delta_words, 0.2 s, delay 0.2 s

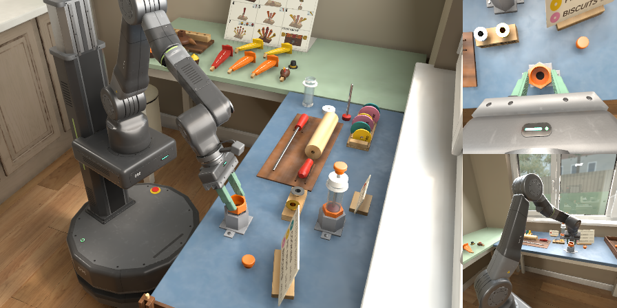R 10 769 870, 43 88 -18, -39 1 -92, 45. Camera 852, 0 58 81, 100 0 0

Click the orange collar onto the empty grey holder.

R left 1 down 3 tipaway 0 close 10
